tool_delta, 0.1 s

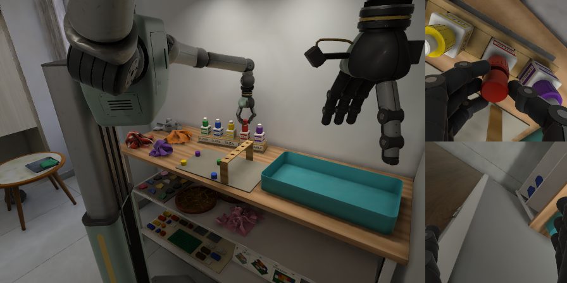R 227 159 370, 0 100 0, 0 0 100, 126, tips 0 -75 145, 23 74 147, 0 74 147, -23 74 147. L 168 500 1392, -4 100 0, 100 4 -3, 25, tips 0 21 144, 23 -15 145, 0 -22 147, -23 -15 146. Base. Camera 670, -2 41 91, 100 5 0

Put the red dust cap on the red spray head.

R500500500500500500500 L500500508500500500485t500495498i500500500m500509497r500500500 B500500500
